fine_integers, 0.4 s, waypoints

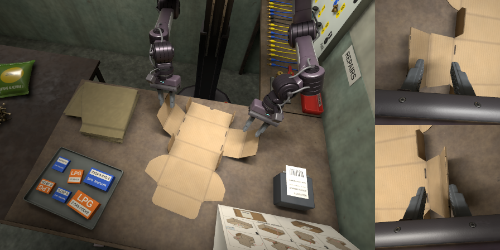R 494 -140 144, 39 11 -91, -17 -97 -19, 36. L 558 205 148, 33 -23 -91, -17 -97 18, 41. Base. Camera 969 7 857, -48 -6 -87, -18 98 3
49379,-14047,14424,-29122,3072,-5759,3568,55769,20467,14833,28741,-2066,5247,4150,0,0,0

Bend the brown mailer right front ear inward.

44840,-10970,15891,-29975,2997,-6090,3558,52679,11802,16014,29503,-2483,6999,9150,1,-28,0
